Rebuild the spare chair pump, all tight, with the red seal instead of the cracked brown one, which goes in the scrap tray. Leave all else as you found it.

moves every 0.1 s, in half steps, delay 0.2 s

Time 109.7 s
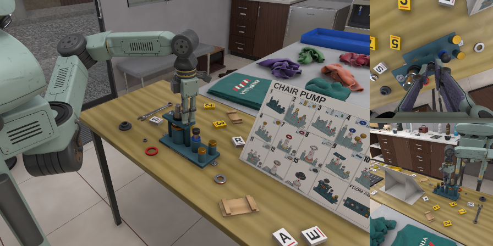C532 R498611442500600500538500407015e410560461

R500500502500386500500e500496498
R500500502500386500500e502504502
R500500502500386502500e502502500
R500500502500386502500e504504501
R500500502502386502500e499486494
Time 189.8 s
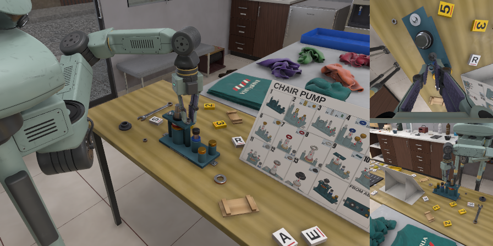C532 R499607438501600500593500538015e412558461

R499510504
hold
R500500500
hold
hold
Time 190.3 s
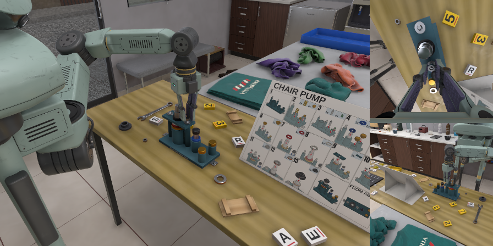C532 R498609442500600500588500548015e410558461

R500502500
R500506500
R500510500
R500512500500506500500
R500508500500540500500e506528513
R500504500500578500500e513542519
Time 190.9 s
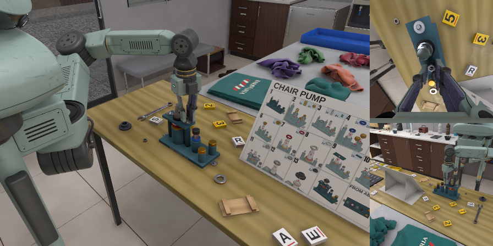C532 R498610442500600500588500548015e410558461

R500504500500598500500
R500504500500600500500
R500504500500602500500e508526510
R500504502500602500500e505514505
R500504502500600500500e503514505
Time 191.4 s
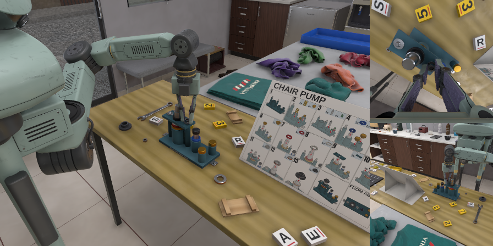C532 R498610442500600500597500476015e412567465

R500504502500602500500e500506502
R498504502500600500500e498502500
R498504502500600500500e496494497
R498504502500602500500e498500500
R498504502502602500500e496498499
